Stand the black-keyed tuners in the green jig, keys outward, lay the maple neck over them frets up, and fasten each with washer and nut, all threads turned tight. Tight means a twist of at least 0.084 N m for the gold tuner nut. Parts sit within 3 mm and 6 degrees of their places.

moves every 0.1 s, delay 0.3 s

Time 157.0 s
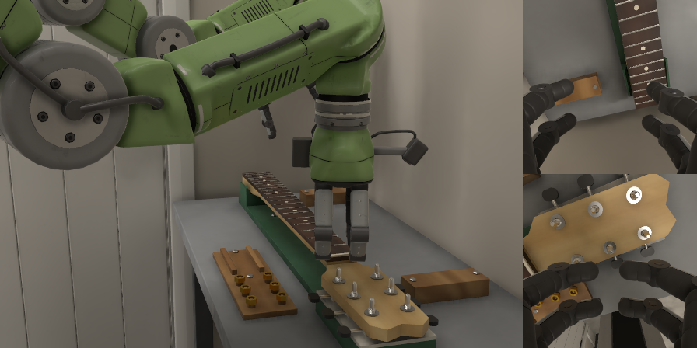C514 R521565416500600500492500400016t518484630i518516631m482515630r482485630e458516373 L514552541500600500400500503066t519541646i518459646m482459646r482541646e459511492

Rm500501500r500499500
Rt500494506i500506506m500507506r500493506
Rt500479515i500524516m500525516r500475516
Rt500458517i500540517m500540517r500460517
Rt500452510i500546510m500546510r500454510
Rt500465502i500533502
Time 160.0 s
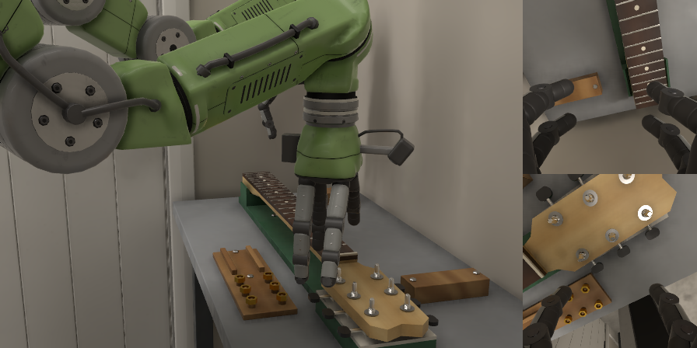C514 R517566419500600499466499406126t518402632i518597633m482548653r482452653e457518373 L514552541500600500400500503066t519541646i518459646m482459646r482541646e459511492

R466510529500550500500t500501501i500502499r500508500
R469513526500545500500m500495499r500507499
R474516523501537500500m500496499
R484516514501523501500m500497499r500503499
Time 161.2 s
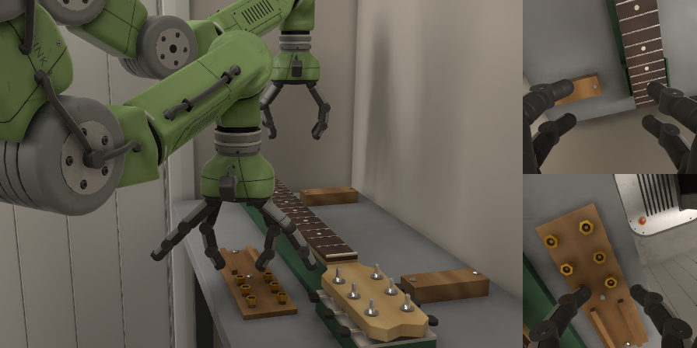C514 R492579442500600500400500509126t518404634i518604628m482528652r482473651e455527375 L514552541500600500400500503066t519541646i518459646m482459646r482541646e459511491

Rm500498499r500502499
Rm500498499r500502499
Rm500498499r500502499
Rm500498499r500502499
Rm500498499r500502499
Rm500498499r500502499
Rm500498499r500502499
Rt500500501m500498499r500502499
Rm500498499r500502499
Rt500499500m500498499
Rt500496497m500498499r500501499
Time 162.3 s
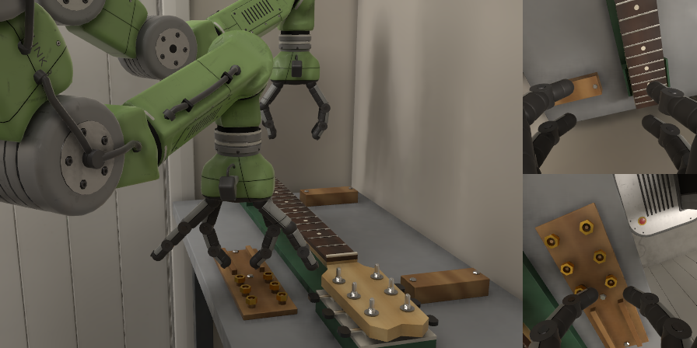C514 R492579442500600500400500509126t518404634i518604628m482520648r482480648e455527375 L514552541500600500400500503066t519541646i518459646m482459646r482541646e459511492

Rt500495496
hold
Rt500497498
Rt500498498
Rt500497497
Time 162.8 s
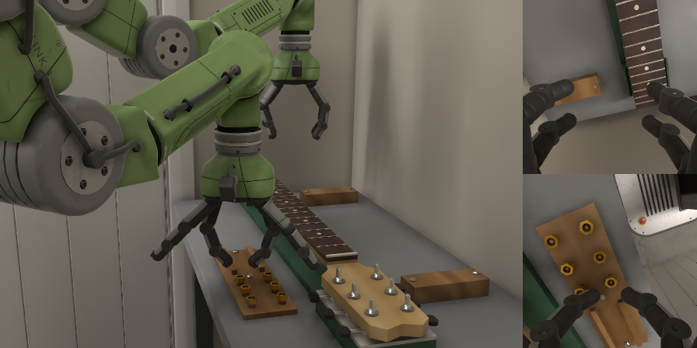C514 R492579442500600500400500509126t518401632i518604628m482518647r482482647e455527375 L514552541500600500400500503066t519541646i518459646m482459646r482541646e459511492

Rt500498498
Rt500499499
R499503499
R499508499
R498511499
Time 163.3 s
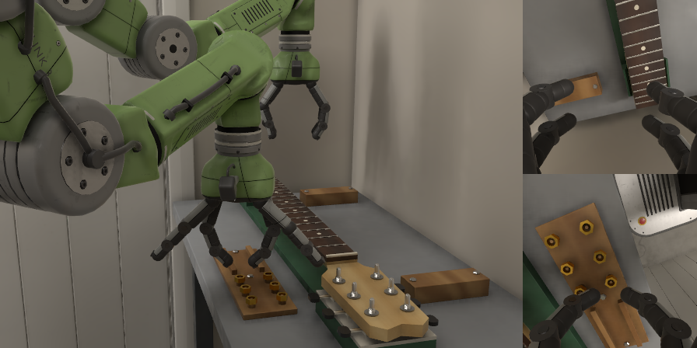C514 R492579442500600500400500509126t518396628i518604628m482518647r482482647e455527375 L514552541500600500400500503066t519541646i518459646m482459646r482541646e459511492

R499511499
R499510499
R499506499
R499503499
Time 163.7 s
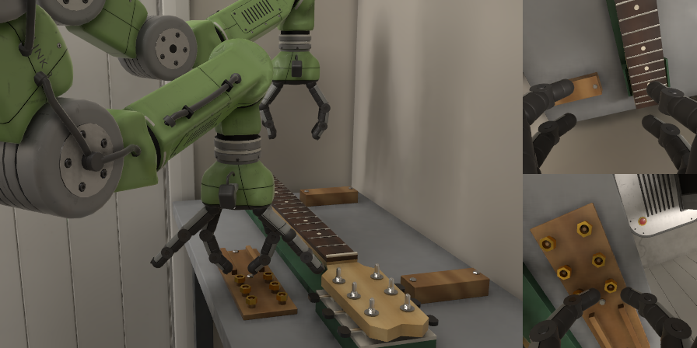C514 R491582442500600500400500509126t518396628i518604628m482518647r482482647e455528375 L514552541500600500400500503066t519541646i518459646m482459646r482541646e459511492

hold
hold
Rr500504500
Rm500497499r500508497
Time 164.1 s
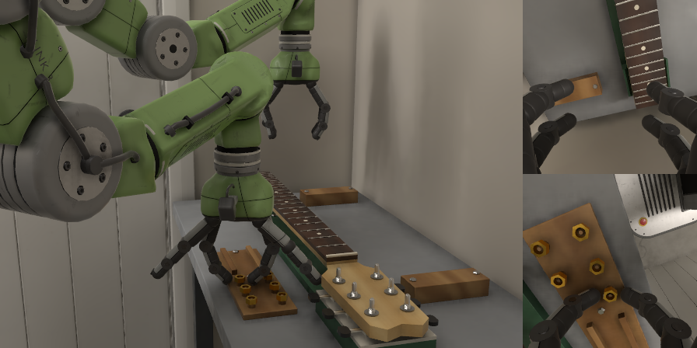C514 R491585442500600500400500509126t518396628i518604628m482518647r482482647e455528375 L514552541500600500400500503066t519541646i518459646m482459646r482541646e459511492

Rm500492497
Rr500508497
Rr500508497
hold
Rr500507497
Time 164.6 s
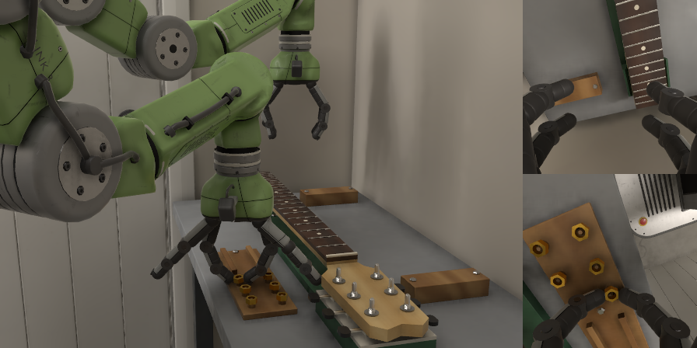C514 R491585442500600500400500509126t518397628i518604628m482514646r482488645e454528375 L514552541500600500400500503066t519541646i518459646m482459646r482541646e459511492

hold
hold
R499498499
R499495499
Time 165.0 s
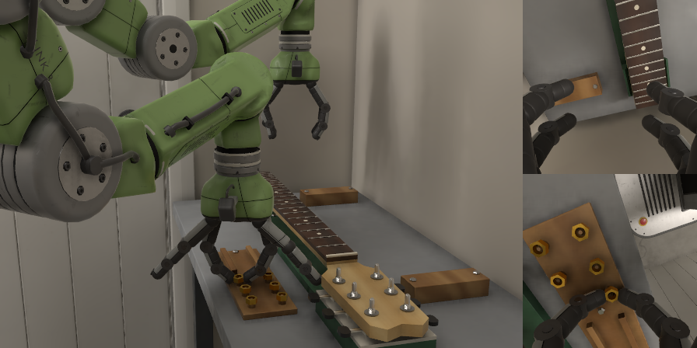C514 R491585442500600500400500509126t518397628i518604628m482514645r482489644e454528375 L514552541500600500400500503066t519541646i518459646m482459646r482541646e459511492

R499493499
R499490499
R500485499
R502479498500497500500
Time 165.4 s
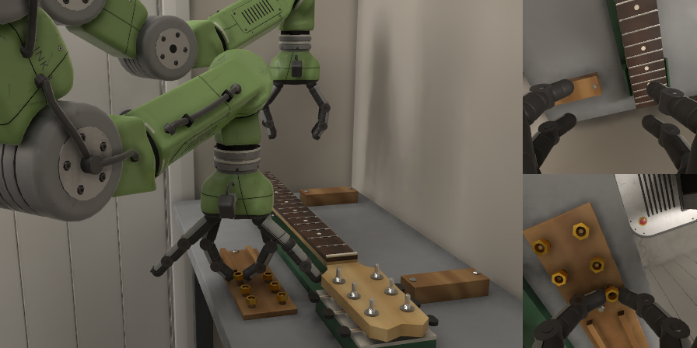C514 R491584442500600500400500509126t518397628i518604628m482515646r482489644e454528375 L514552541500600500400500503066t519541646i518459646m482459646r482541646e459511492

R511475492500483500500
R522474487500466500500
R528482485500456500500
R531491485500450500500
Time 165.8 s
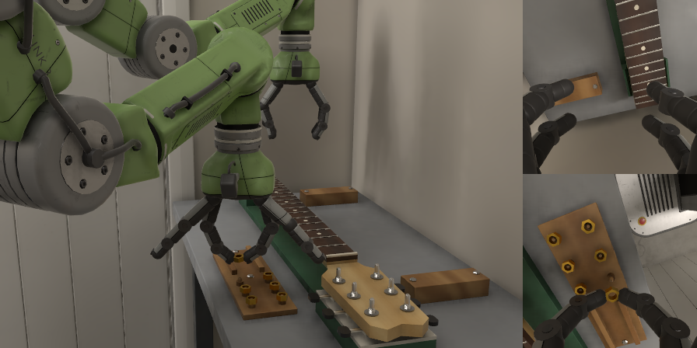C514 R492576442500600500400500504126t518397628i518604628m482515646r482489644e455527375 L514552541500600500400500503066t519541646i518459646m482459646r482541646e459511492

R531496486500448500500
R530498487500448499500
R529500488500449499500
R527500488500449499500
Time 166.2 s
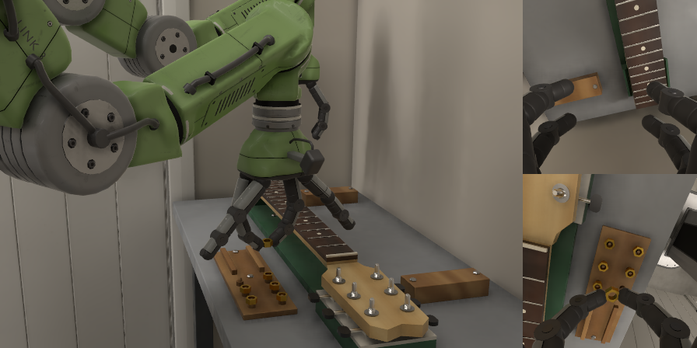C514 R505570436499600501420499440126t518396628i518604628m482515646r482489644e457523377 L514552541500600500400500503066t519541646i518459646m482459646r482541646e459511492

R524499489500451499500
R521500490500455499500
R517501492501463499500
R513501493501471499500
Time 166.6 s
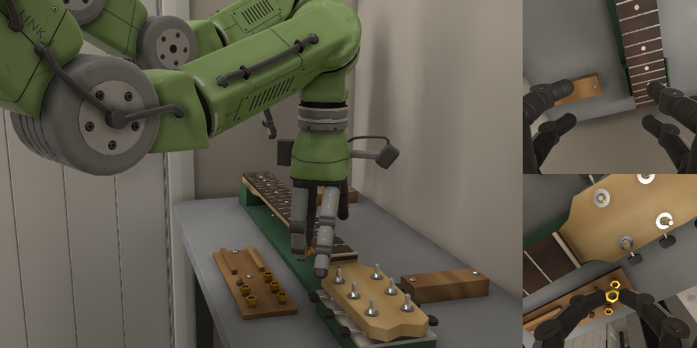C514 R518570431499600500486500401126t518396628i518604628m482515646r482489644e462519379 L514552541500600500400500503066t519541646i518459646m482459646r482541646e459511492

R508501495500480500500
R505501497500487500500
R501501498500494499500
R499500499
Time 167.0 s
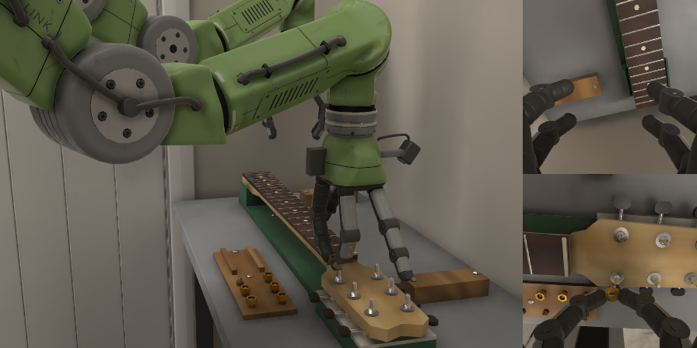C514 R525570428499600500537500407126t518396628i518604628m482515646r482489644e465517380 L514552541500600500400500503066t519541646i518459646m482459646r482541646e459511491

R499499499
hold
R499500499
R499504499
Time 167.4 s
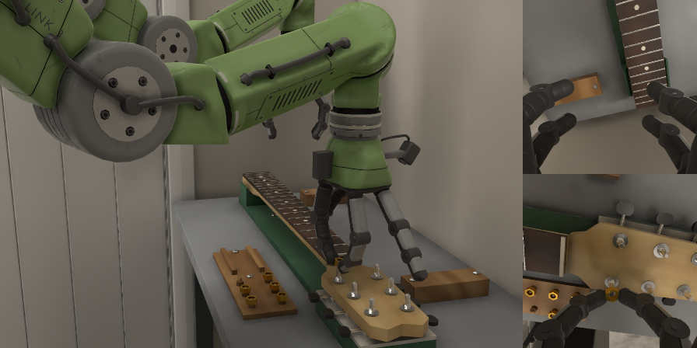C514 R526571428500600500544500410126t518396628i518604628m482515646r482489644e466517380 L514552541500600500400500503066t519541646i518459646m482459646r482541646e459511491

R499507499
R499508499
R499508499
R499506499
R499503499
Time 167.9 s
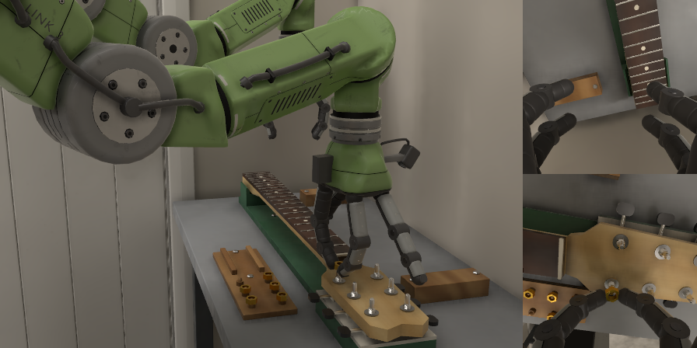C514 R526572428500600500544500410126t518396628i518604628m482515646r482489644e466517380 L514552541500600500400500503066t519541646i518459646m482459646r482541646e459511492

R500501498500502500500
R500501498500506500500
R500501497501513500500m500496499
R500501496501521500500
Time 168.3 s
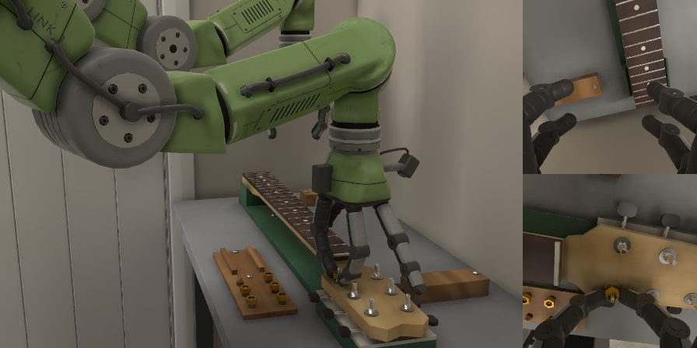C514 R526575428500600500544500410126t518396628i518604628m482515645r482489644e466518380 L514552541500600500400500503066t519541646i518459646m482459646r482541646e459511492

R500501494500532500500
R500501492500543500500
R499501491500551500500
R497501491500555500500
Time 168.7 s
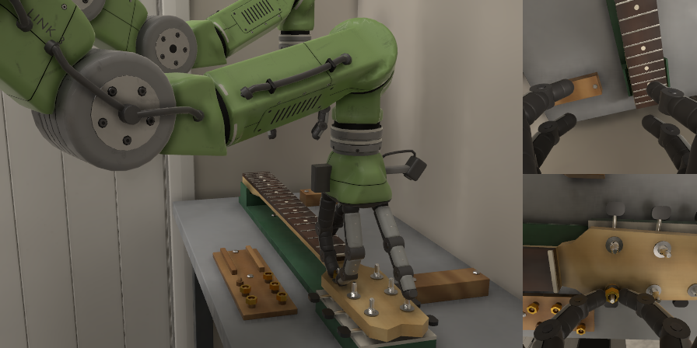C514 R527575427500600500526500403126t518396628i518604628m482514645r482489644e466519380 L514552541500600500400500503066t519541646i518459646m482459646r482541646e459511492

R495501492500557500500
R494501492500558500500
R493501493500557500500
R492501495500556500500
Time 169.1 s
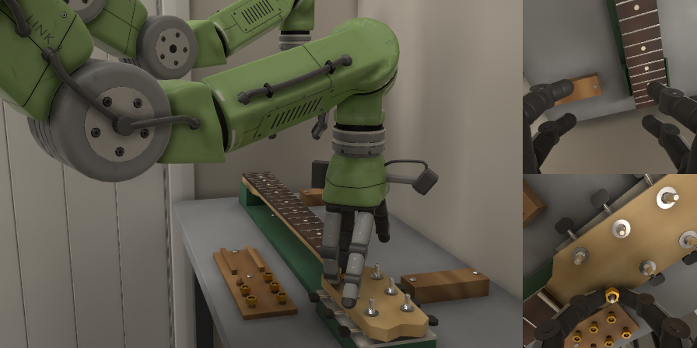C514 R527575424500600500455500411126t518396628i518604628m482514645r482489644e465521379 L514552541500600500400500503066t519541646i518459646m482459646r482541646e459511492

R492501497500555500500
R491501499500555500500
R491501500500555500500
R492501501500555501500
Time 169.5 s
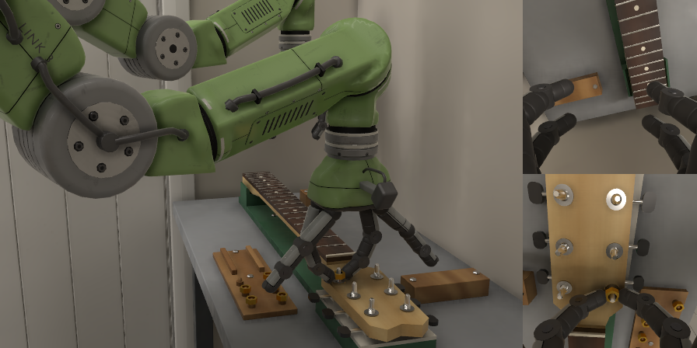C514 R524575422500600501403501475126t518396628i518604628m482514645r482489644e462524377 L514552540500600500400500503066t519541646i518459646m482459646r482541646e459511492

R493501503500555501500
R494501504499555500500
R495501505499554500500
R496501506500554500500
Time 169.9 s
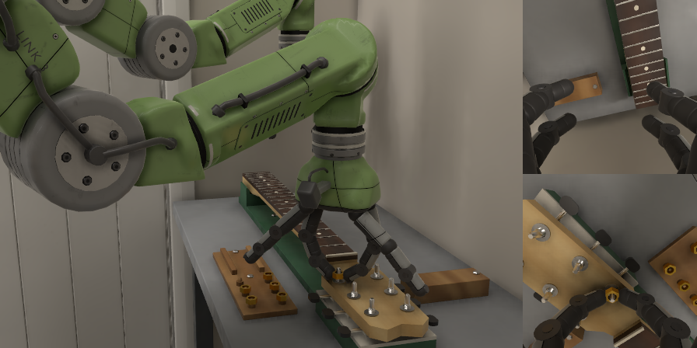C514 R521575422501600501411500546126t518396628i518604628m482514645r482489644e460526376 L514552541500600500400500503066t519541646i518459646m482459646r482541646e459511492

R498501507500555500500
R500501507500555500500
R501501506500555500500
R503501505501554500500
